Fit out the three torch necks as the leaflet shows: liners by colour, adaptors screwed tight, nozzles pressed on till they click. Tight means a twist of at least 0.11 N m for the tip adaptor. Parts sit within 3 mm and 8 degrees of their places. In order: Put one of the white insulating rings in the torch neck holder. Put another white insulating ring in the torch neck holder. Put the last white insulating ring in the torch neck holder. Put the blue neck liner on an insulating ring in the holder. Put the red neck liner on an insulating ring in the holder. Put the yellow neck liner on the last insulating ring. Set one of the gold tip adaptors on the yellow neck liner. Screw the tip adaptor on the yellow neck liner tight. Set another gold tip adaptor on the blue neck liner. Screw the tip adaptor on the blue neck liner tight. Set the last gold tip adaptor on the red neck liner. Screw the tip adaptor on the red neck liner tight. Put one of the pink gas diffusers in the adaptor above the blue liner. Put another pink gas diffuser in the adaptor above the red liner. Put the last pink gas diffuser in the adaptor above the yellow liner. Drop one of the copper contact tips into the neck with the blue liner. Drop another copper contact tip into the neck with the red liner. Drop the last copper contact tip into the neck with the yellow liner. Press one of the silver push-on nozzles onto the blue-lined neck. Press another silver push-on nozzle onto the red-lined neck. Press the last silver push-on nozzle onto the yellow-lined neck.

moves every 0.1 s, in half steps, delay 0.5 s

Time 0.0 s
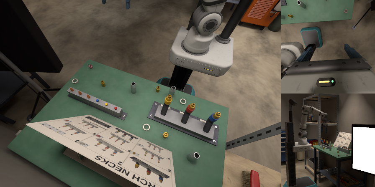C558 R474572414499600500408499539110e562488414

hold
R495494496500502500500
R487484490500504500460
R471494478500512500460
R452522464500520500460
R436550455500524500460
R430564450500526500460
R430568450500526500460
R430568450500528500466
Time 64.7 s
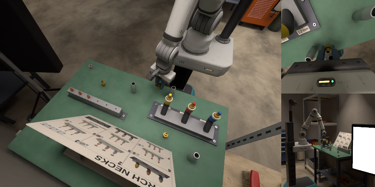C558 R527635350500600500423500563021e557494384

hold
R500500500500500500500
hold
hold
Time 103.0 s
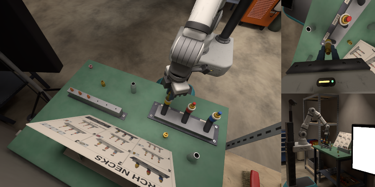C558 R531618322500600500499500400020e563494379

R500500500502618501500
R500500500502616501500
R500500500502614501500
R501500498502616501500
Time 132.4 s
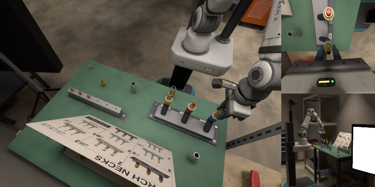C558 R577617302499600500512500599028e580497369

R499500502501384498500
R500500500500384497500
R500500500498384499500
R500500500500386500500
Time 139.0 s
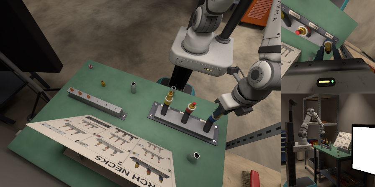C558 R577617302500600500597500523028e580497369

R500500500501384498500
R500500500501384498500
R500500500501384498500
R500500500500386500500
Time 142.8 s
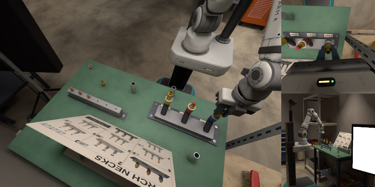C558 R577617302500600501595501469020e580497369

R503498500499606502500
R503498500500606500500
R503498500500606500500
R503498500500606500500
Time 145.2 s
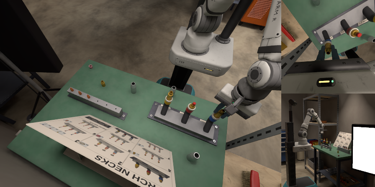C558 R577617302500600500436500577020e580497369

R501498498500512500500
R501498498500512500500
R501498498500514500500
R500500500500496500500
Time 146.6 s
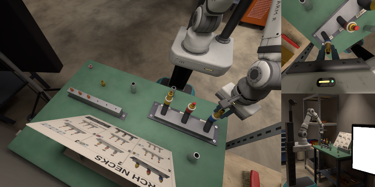C558 R576617302500600500450500587020e580497369

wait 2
R500480500
R499460502
R492438504
R478432509500502500503
R446446522
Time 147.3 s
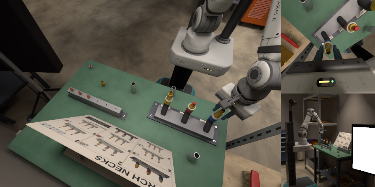C558 R576618302500600500449500586032e580497369

R414470538500502500500
R395488547500504500500
R391498549
R393502550502504501500
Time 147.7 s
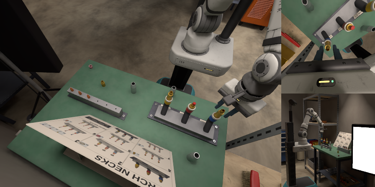C558 R575609302500600500449500586032e580493376

R391502549
R391502549502504501500
R391502549
R391504549500504500500
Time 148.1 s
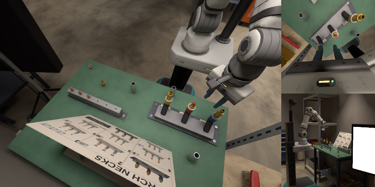C558 R558603310500600499451501587035e574491384

R393508547
R393514547502504501500
R394522548
R395532547500504503500
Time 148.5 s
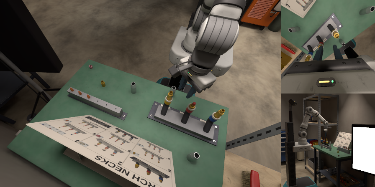C558 R536603320500600500454500589035e568491387

R398540546
R398542546500504500500
R398544546
R399544545502502501500
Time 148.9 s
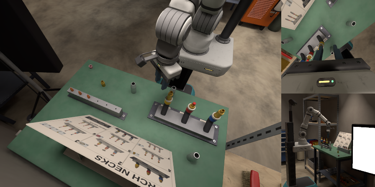C558 R515605330501600500456500590035e560492387

R399544545500504503500
R399544545
R399546545
R399546545502502501500
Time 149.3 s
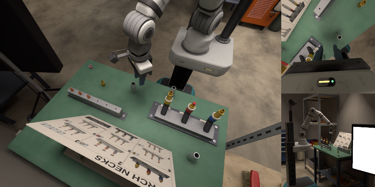C558 R494613340501600500458500591035e547497386

R402546544502504501500
R408548543
R417550538499504502500
R442546524
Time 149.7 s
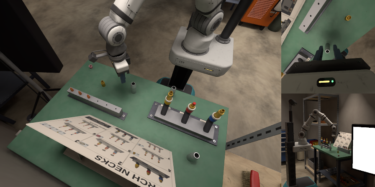C558 R474621349500600500460500591035e532505385

R468538513
R489522504
hold
hold
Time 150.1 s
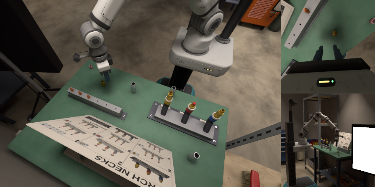C558 R454631358501600500461500592035e517515387

hold
hold
hold
hold
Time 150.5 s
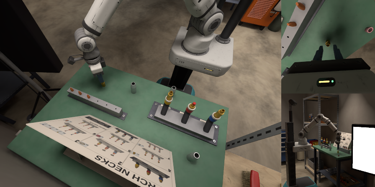C558 R448637361500600500462500593035e513519387

R500514500
R500530500
R500548500
R501554498
R503548500
R500536500
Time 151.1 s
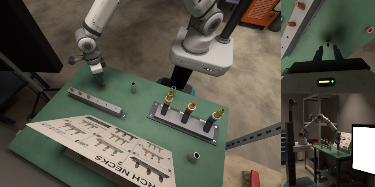C558 R448637361500600500462500593035e513519386

R500518500
R500506500
hold
R500500500500500500465
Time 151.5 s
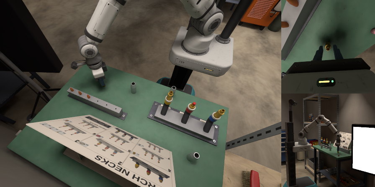C558 R448647361500600500462500593035e509525385

hold
hold
hold
hold
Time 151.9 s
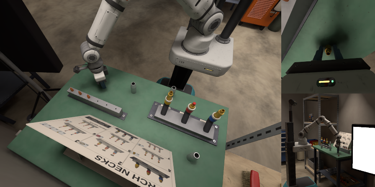C558 R448650361500600500462500593035e508526384

hold
hold
hold
R502482501
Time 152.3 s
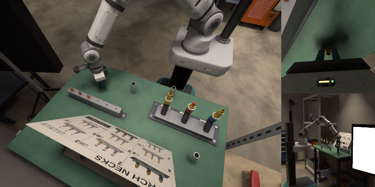C558 R448650361500600500462500593020e508526384

R506460499500498500500
R519432492500492500500
R534416485500484500500
R550410477500476500500
R563416472501470498500
R573430465501466498500
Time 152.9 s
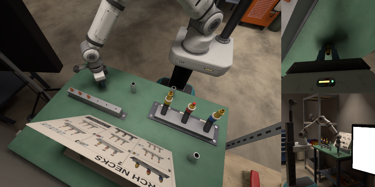C558 R449647361500600500462500593020e509524385

R580446463500464500500
R583458462498462499500
R582464464500462497500
R580466463501462498500
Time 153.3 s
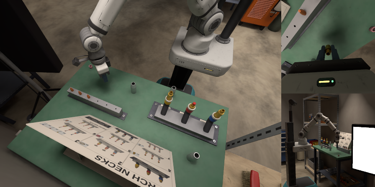C558 R458630356500600500448500585020e522512386

R583466462500462500500
R583466462500462500500
R582466464500462497500
R582466464500462497500
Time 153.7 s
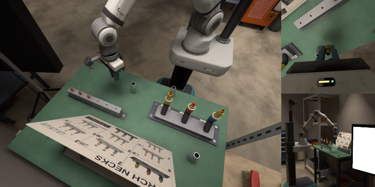C558 R475620349500600500427500569020e535503385

R583466462498462499500
R583466462500462500500
R583468462500462500500
R581468461501462498500
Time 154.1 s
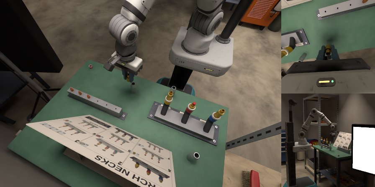C558 R492614341499600500411499546020e547497385

R583470462500462497500
R582478464500462497500
R582486464498462499500
R583494462500462500500
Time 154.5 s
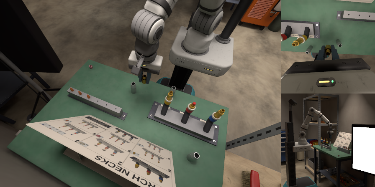C558 R509607333499600500402499521020e558493387

R583498462500462500500
R583504462498462499500
R582508464498462499500
R579518464500462497500
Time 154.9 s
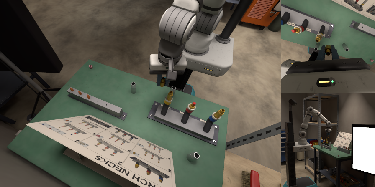C558 R526602325500600500400500493020e566491388

R574528468501466498500
R552534477500476500500
R530532487498486499500
R511520496
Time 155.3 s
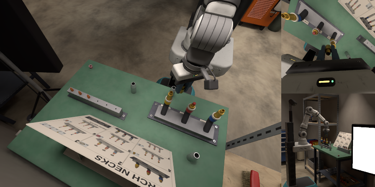C558 R542603317499600500406499467020e571491386

hold
R500500500
hold
hold
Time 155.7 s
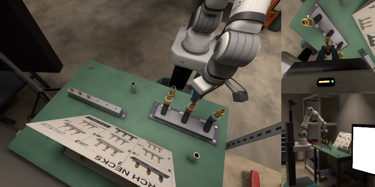C558 R554609312499600500414500450020e573492380

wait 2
R500502500
R500506500
R500510500
R500512500
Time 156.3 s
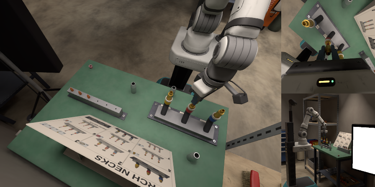C558 R554610312500600500414500449020e573492380

R500512500
R500510500
R500510500
R502512501
R502512501
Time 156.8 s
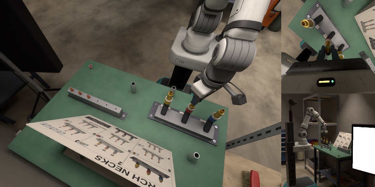C558 R554612312500600500414500449020e573493379

R500512500
R500510500
R499512502
R500508500
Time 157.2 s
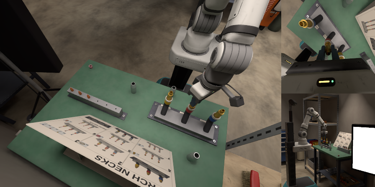C558 R554614312500600500414500449020e572494377

R500504500
R500500500
hold
hold
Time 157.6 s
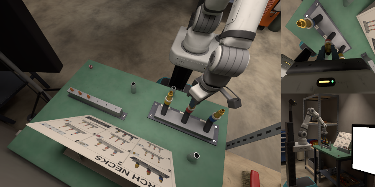C558 R554617312500600500414500449020e572494376

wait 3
R500500500500544500500
R500500500500590500500
R500500500502614501500
R500500500502614501500
R500498500500614500500
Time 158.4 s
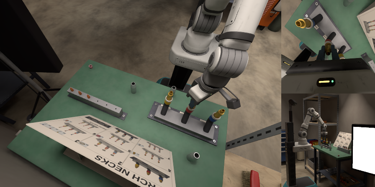C558 R554617312500600500414500449020e572494375

R500498500500616500500
R500498500502616501500
R500498500502614501500
R501498498502614501500
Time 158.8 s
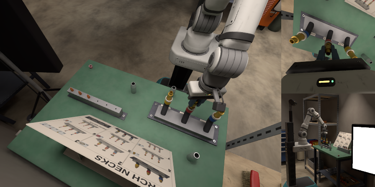C558 R554617312500600500402500518020e572494375

R501498498502616501500
R501498498502616501500
R501498498502614501500
R501498498502614501500
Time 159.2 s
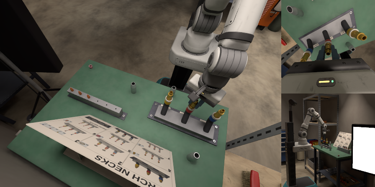C558 R554617312500600500446500584020e571494375

R501498498502614501500
R501498498502616501500
R501498498502616501500
R501498498502614501500
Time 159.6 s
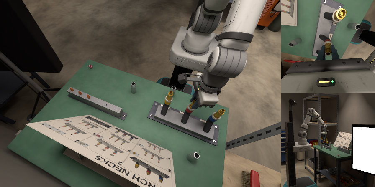C558 R554617312501600500524500597020e571494375

R500498497502606501510
R500498497500570500508
hold
hold
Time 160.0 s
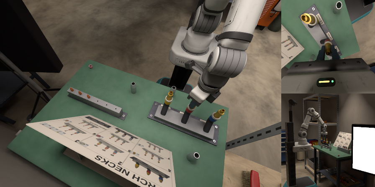C558 R554617312501600500588500548020e571494375

hold
hold
R500500500500454500500
R500500500500408500500
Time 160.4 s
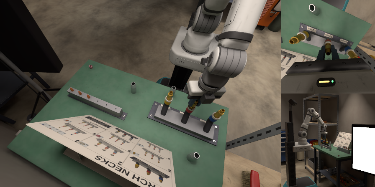C558 R554617312501600499600499499028e571494375

R502500501500386500500
R502500501500386500500
R500500500500386500500
R500498500500384500500
R500498500500384500500
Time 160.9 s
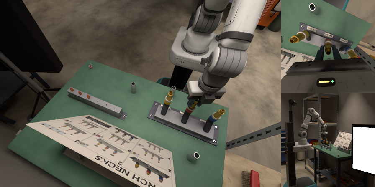C558 R554617312500600499598500520028e571494375

R500500500501384498500
R500500500501384498500
R500500500501384498500
R500500503498386499500
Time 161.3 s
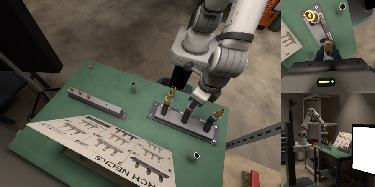C558 R554617312500600500553500585028e572494375

R499500502498386499500
R500500500500384500500
R501500498500384500500
R500500500500384500500
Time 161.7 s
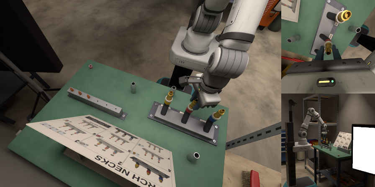C558 R554617312500600500473500596028e572494375

R499498502500384500500
R500498500500384500500
R500500500500384500500
R500500500500386500500
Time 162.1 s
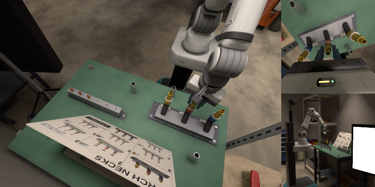C558 R554617312500600500411500546028e572494375

R500500500500386500500
R500500500500384500500
R500500500500384500500
R500500500501384498500
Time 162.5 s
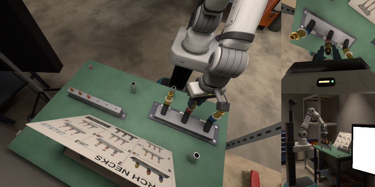C558 R554617312500600500406500466028e572494375

R500498500501384498500
R500498500498384499500
R500500500498386499500
R500500500500386500500
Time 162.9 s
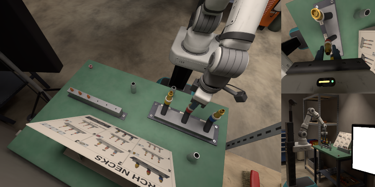C558 R554617312499600500461499408028e572494375

R500500500500392500500
R500500500500430500500
R499500502500472500500
R500500500
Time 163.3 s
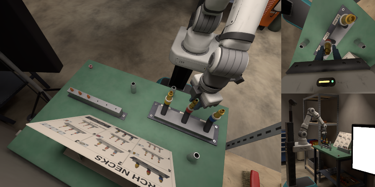C558 R554617312500600499541499409028e572494375

R500500500500500500472
hold
hold
hold
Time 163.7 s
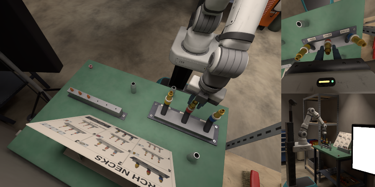C558 R554617312500600500586500449028e572494375

hold
hold
R500498500500546500500
R500498500500592500500
